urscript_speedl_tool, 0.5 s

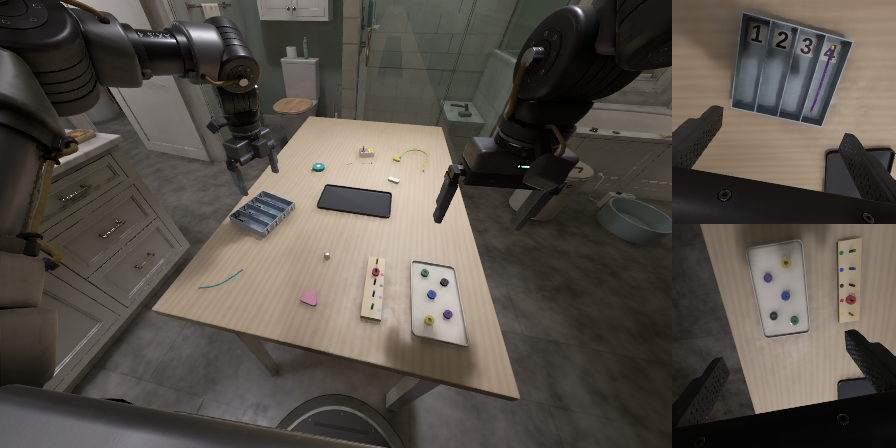R 228 247 261, 0 100 0, -99 0 13, 110. L -205 342 513, 1 100 0, 49 0 87, 110. Camera 486, 0 71 71, 100 0 0

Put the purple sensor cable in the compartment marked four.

halt
